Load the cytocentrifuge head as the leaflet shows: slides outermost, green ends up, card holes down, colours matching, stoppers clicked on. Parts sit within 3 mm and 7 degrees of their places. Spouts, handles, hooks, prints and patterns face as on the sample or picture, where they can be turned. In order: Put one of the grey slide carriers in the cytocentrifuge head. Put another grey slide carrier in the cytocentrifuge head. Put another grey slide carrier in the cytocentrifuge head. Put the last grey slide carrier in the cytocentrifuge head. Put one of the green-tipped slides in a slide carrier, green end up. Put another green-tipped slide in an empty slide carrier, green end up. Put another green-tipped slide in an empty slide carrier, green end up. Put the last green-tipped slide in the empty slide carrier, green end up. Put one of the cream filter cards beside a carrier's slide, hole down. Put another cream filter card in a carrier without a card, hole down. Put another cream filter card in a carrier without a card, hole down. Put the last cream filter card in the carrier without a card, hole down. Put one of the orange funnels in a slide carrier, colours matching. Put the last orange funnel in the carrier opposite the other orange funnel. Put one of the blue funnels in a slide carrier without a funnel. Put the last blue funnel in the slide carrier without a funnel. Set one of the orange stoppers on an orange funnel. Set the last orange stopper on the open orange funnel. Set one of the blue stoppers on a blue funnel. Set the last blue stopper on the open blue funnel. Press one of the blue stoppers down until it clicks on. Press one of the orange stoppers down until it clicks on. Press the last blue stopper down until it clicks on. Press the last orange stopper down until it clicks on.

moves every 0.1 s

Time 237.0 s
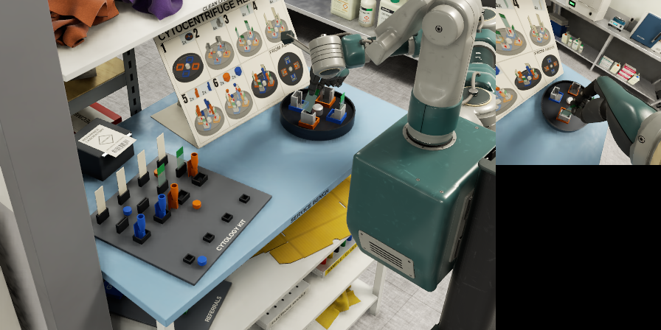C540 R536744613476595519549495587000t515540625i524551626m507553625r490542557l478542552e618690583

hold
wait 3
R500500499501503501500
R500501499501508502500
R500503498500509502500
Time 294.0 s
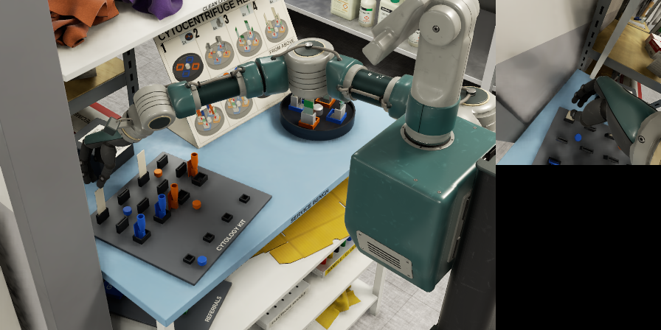C540 R417748534479593471415498553011t515534625i524560625m506560625r490540566l478539560e529694558

R501516499t500506500i500495500m500495500e499505497
R501517499t500506500i500495500m500495500e497506496
R500511499t500506500i500495500m500495500
Ri500495500m500495500
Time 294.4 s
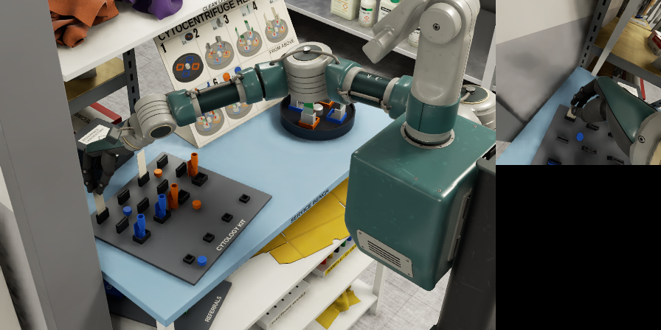C540 R417753534479593471415498553000t515540625i524554626m506554626r490540566l478539560e529696557

R501502499t500505498i499498499m500499499
Rt501508496i498498498m500498498r500500497l501500497
hold
Rt501508498i499496499m500496499r500500497
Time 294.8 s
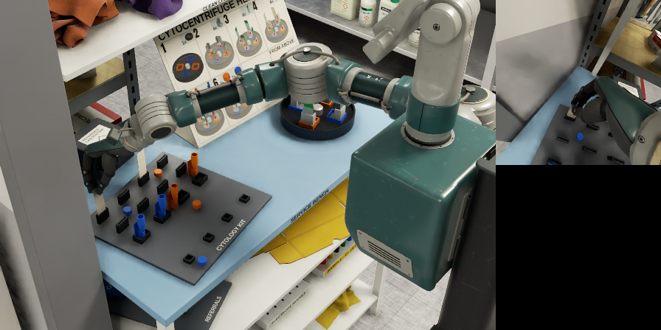C540 R417754534479593471415498553000t515542624i523555625m506554625r490540563l479539557e529696557

Rm500496498r500500497l500500498
hold
R501496499r500500497l500501498
R501489499
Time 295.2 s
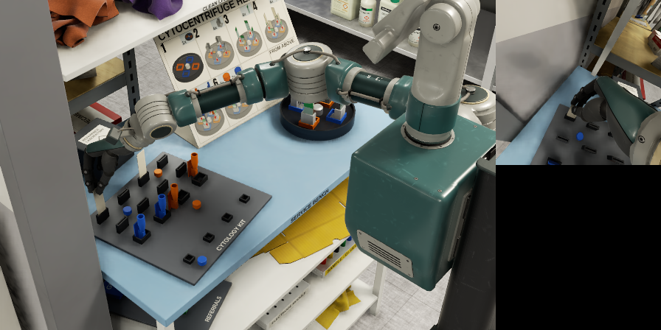C540 R417753534479593471415498553000t515541625i524554626m507554625r490540561l479540555e529696557

R500478498t500508497r500501498l501501498
R503470500
R515470509
R530476520501499499500r500501499l500501499
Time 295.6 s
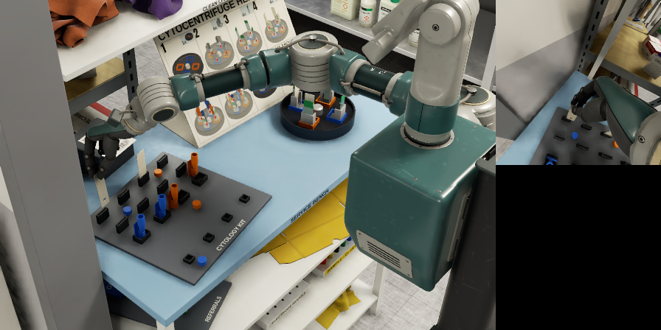C540 R419744535479593471415498553000t515541624i524554626m507554625r490540559l479541553e531691560

R542482528502499499500e536486534
R546486531502499499500e541486534
R547489531502499499500m499496499r499501499e544488532
R547491531502499499500e545494528
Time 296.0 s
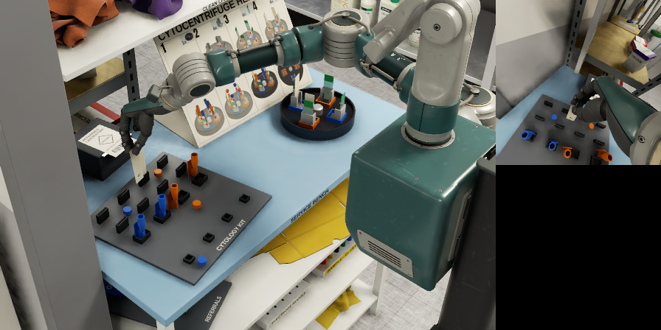C540 R439737549480594473415497552000t515541624i524554626m506554625r490542558l479542552e547686574

R547491531503499499500e547494525
R547492531e547494521
R547491531502499498500e548493518
R547492531502499498500e549495515
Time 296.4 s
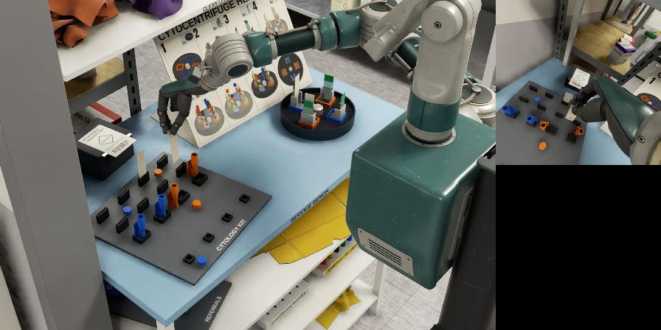C540 R458734563482595476414496551000t515541624i524554626m506554626r490542558l478542552e567683583

R547491531503499498500e550495512
R547491530e550496509
R547491531502499499500e551496506
R547492531502499499500e550498503
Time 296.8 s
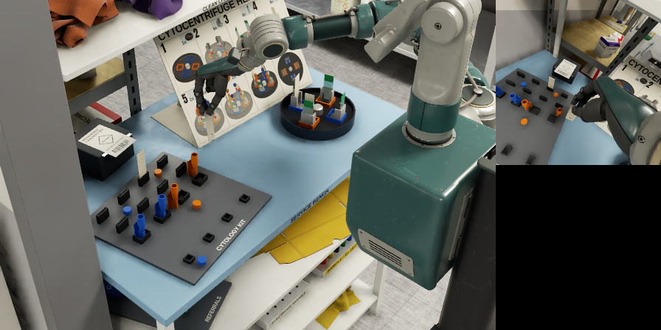C540 R477731576483596479413496550000t515541624i524554626m506554626r490542558l478542552e587681587

R547492531502499498500e549497500
R547490530502500498500
R547491531503500499500
R547491531503499499500
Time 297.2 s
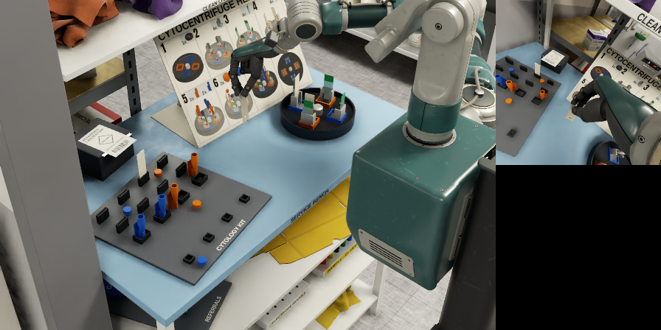C540 R496727589484597482413495550000t515541624i524554626m506554626r490542558l478542552e606681586

R548491531502499499500
R547491531502499499500
R547491531502499499500
R547492531502499499500
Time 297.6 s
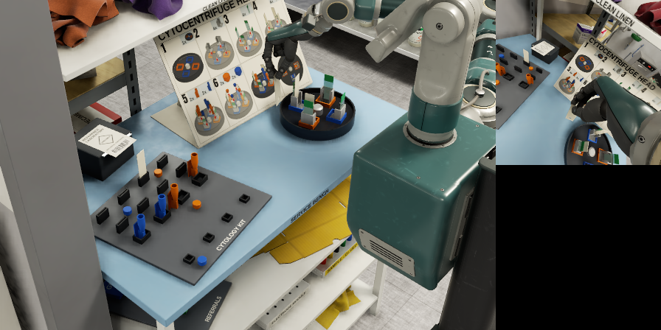C540 R515724602485598484412495548000t515541624i524554626m506554626r490542558l478542552e623682581

R548492530502500499500
R549495529503500498500
R549501528
R549509526502499499500
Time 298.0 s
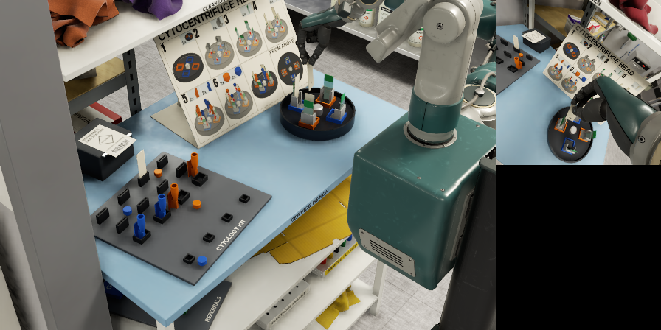C540 R535723614487598487412495548000t515541624i524554626m506554626r490542558l478542552e636684575

R545519520502499499500
R539527513503499499500
R528530505
R517526500
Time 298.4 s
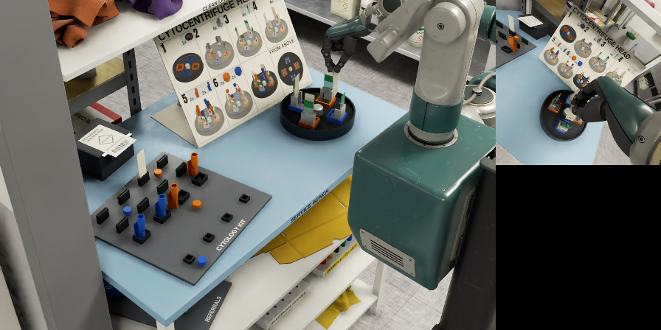C540 R549734619488599490412494547000t515541624i524554626m506554626r490542558l478542552e645686569

R508518497
R504510497
R501505497
R500502498
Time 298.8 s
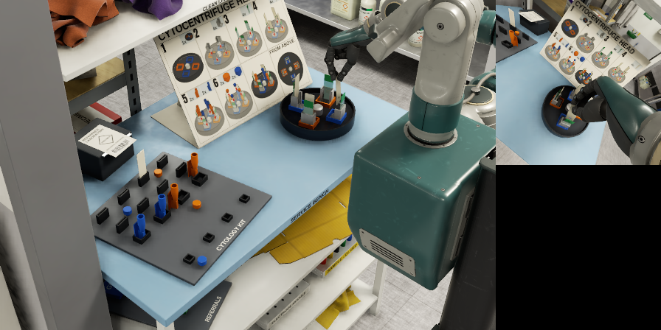C540 R550738619488599489412494547000t515541624i524554626m506554626r490542558l478542552e646686568

hold
hold
R500499498
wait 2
R501500498
R502502497501498500500
R503503496501497500500
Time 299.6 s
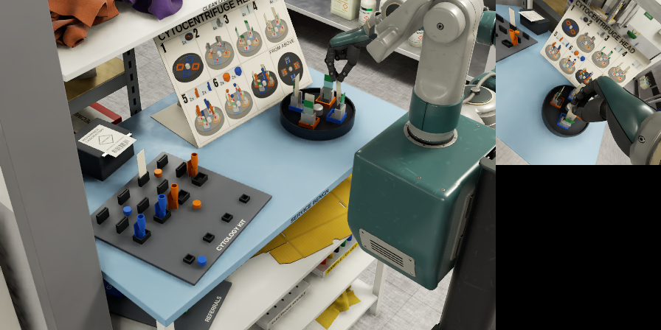C540 R551739619488599490411494546000t515541624i524554626m506554626r490542558l478542552e647686568

R503503496500497500500t500507498m500495497
R502504496
R501505497
R500504497
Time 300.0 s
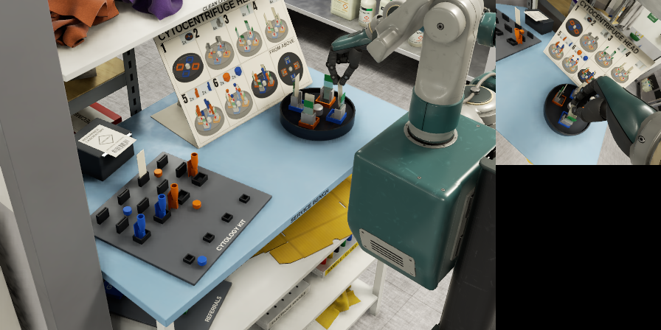C540 R552741618488599489410494543000t515541625i524554626m506553625r490542558l478542552e647686567

R499503498499500500500
R500503500498500501500
R502503502496500502500
R503503503496500503500m500497499
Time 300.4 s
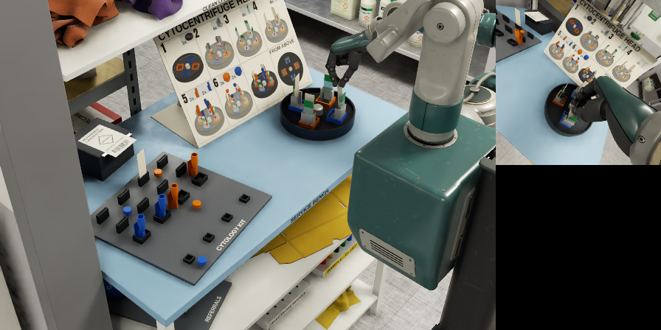C540 R552742618487598487410494544000t515541625i524554626m506553625r490542558l478542552e646686568

R500499497500500500500
hold
hold
hold
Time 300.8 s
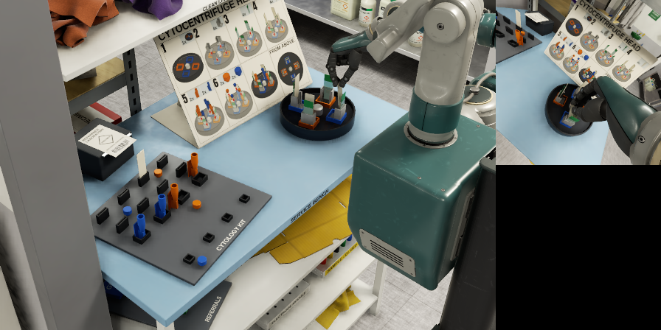C540 R552742618487598486410494544000t515541625i524554626m507553625r490542558l478542552e647686568

hold
hold
R500495498499500500500
R499491499
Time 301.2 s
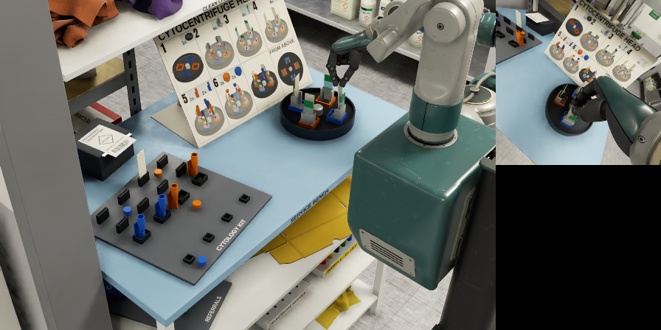C540 R552741618487598486410494544000t515541625i524554626m507553625r490542558l478542552e647686567

R497490501501500500500
R494493502504499499500
R495496501
hold
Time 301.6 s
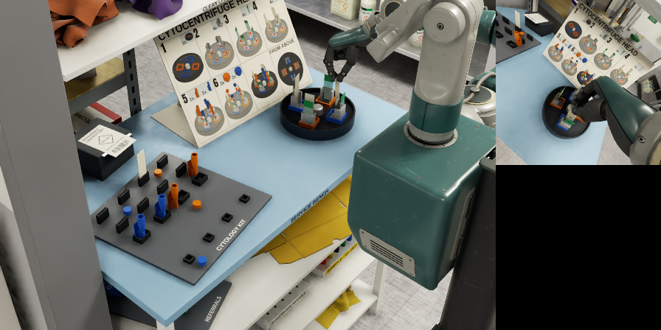C540 R550739619488599489410494543000t515541625i524554626m507553625r490542558l478542552e646686568

hold
hold
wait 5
R501500498500501499500
R502502497
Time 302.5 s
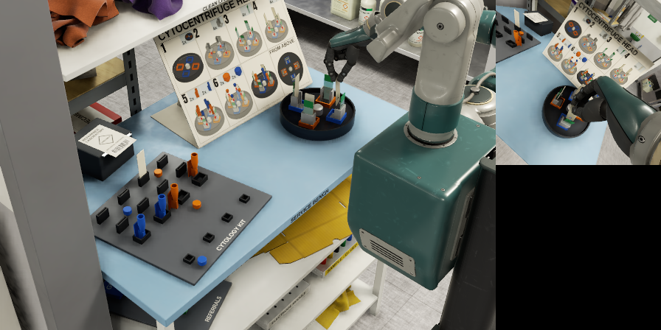C540 R550739619488599489410494544000t515541625i524554626m507553625r490542558l478542552e646686568

R503503496499501498500
R503504496499501498500
R501504497
R500504497
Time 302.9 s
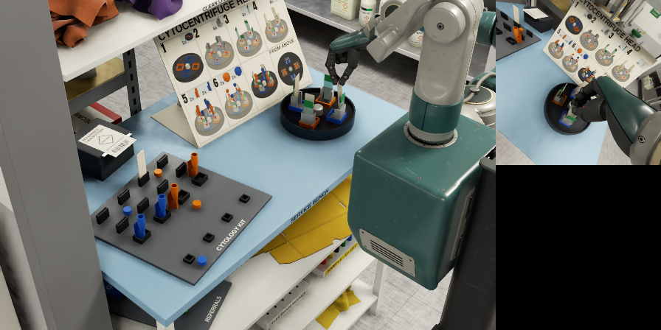C540 R551741618490599488411497545000t515541625i524554626m507553625r490542558l478542552e646686568

R499503497
R500503498499500501500
R501503500497500501500
R502503503496501502500
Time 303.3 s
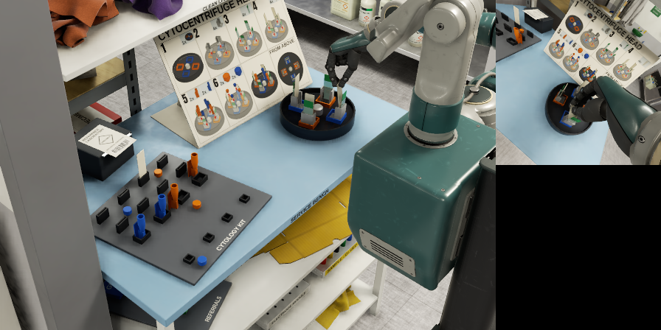C540 R551742618489598485411497545000t515541625i524554626m507553625r490542558l478542552e646686568

R502504503495500502500
R500499497500500500500
hold
hold
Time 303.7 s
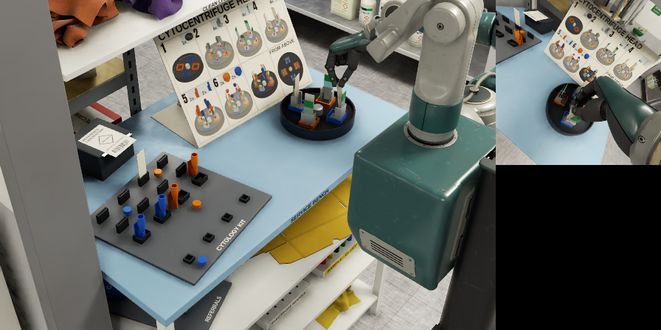C540 R551742618488598485411496545000t515541625i524554626m507553625r490542558l478542552e646686568

hold
hold
hold
R500496498499500500500
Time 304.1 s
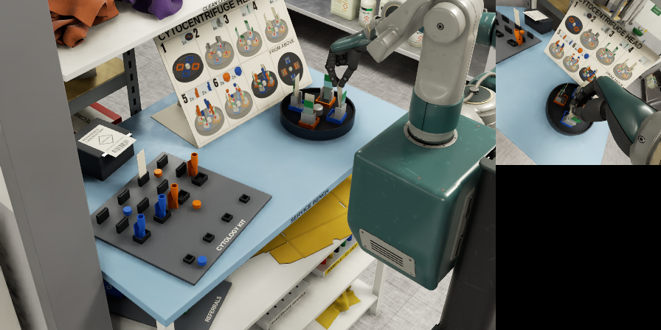C540 R551742618488598485411496545000t515541625i524554626m507553625r490542558l478542552e646686568

R500492499
R497491501501500500500
R494494503503500500500
R495497501503500499500
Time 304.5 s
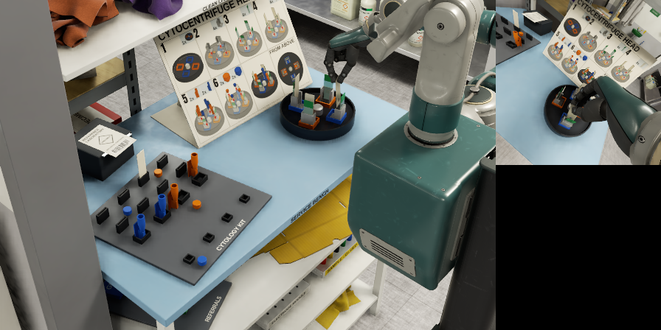C540 R550739619488598486411496545000t515541625i524554626m507553625r490542558l478542552e645686569

R498498500
hold
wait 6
R500500497
R502500496500499500500
